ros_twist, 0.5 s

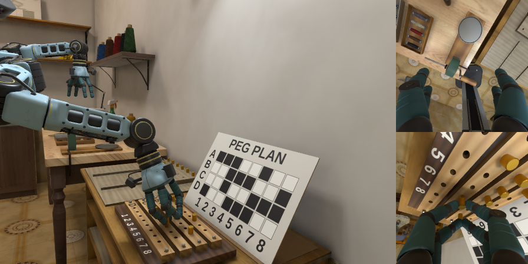R 177 -708 72, 10 -43 -90, 98 22 0, 7, tips 19 -12 130, 19 12 131, -19 6 128, -19 -6 128. L 479 111 340, 0 0 -100, 0 -100 0, 112, tips 19 66 131, 19 -66 131, -19 -66 131, -19 66 131. Base. Camera -326 -1101 383, 83 54 -15, 55 -84 4

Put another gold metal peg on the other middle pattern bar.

right_twist: {linear: {x: -0.001, y: -0.001, z: -0.015}, angular: {x: 0.00, y: 0.00, z: 0.00}}
right_gripper: {position: 0.000}
right_thumb: {thumb_x: 0.000, thumb_y: -0.025, thumb_z: 0.010}
right_index: {index_x: 0.000, index_y: 0.036, index_z: 0.018}
right_middle: {middle_x: 0.000, middle_y: 0.025, middle_z: 0.012}
right_ring: {ring_x: 0.000, ring_y: -0.021, ring_z: 0.012}
left_twist: {linear: {x: 0.000, y: 0.000, z: 0.000}, angular: {x: 0.00, y: 0.00, z: 0.00}}
left_gripper: {position: 0.112}
left_thumb: {thumb_x: 0.000, thumb_y: 0.000, thumb_z: 0.000}
left_index: {index_x: 0.000, index_y: 0.000, index_z: 0.000}
left_middle: {middle_x: 0.000, middle_y: 0.000, middle_z: 0.000}
left_ring: {ring_x: 0.000, ring_y: 0.000, ring_z: 0.000}
cmd_vel: {linear: {x: 0.000, y: 0.000}, angular: {z: 0.000}}
